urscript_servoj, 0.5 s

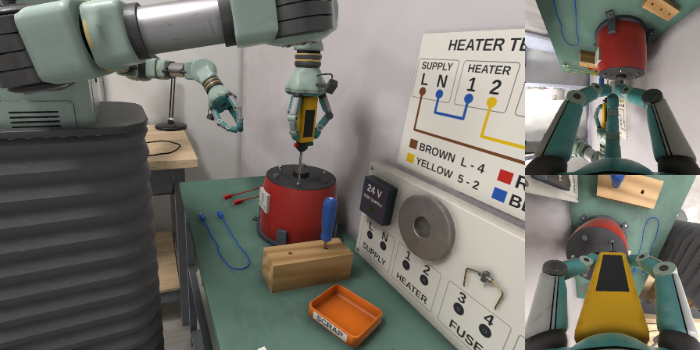R joints 102 25 -96 86 -115 110 51, 545 -117 308, 1 -2 -100, -90 43 -1, 39, tips 0 -30 146, 23 16 146, -22 12 145. L joints 71 63 -75 118 -94 52 81, 476 153 267, 25 -73 -64, 71 59 -39, 6, tips 0 12 147, 9 -5 146, -9 -4 146. Torso joints 465. Base. Camera 149 -770 481, 39 85 -35, 92 -40 5
servoj([1.7889, 0.4301, -1.6835, 1.5011, -2.0099, 1.9193, 0.8860]) # right
rq_move(185) # right
set_thumb([0.000, -0.030, 0.146]) # right
set_index([0.023, 0.016, 0.146]) # right
set_middle([-0.022, 0.012, 0.145]) # right
servoj([1.2391, 1.0997, -1.3134, 2.0576, -1.6329, 0.9083, 1.4210]) # left
rq_move(245) # left
set_thumb([0.000, 0.012, 0.147]) # left
set_index([0.009, -0.005, 0.146]) # left
set_middle([-0.009, -0.004, 0.146]) # left
set_torso([0.465])
set_base([0.000, 0.000, 0.0000])

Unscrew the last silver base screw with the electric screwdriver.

servoj([1.8561, 0.5201, -1.7112, 1.6038, -1.9637, 1.9197, 0.5880]) # right
rq_move(212) # right
set_thumb([0.001, 0.000, 0.131]) # right
set_index([-0.011, -0.006, 0.122]) # right
set_middle([0.012, -0.007, 0.122]) # right
servoj([1.2400, 1.1021, -1.3134, 2.0651, -1.6376, 0.9070, 1.4284]) # left
rq_move(150) # left
set_thumb([0.000, 0.036, 0.146]) # left
set_index([0.032, -0.019, 0.147]) # left
set_middle([-0.032, -0.018, 0.147]) # left
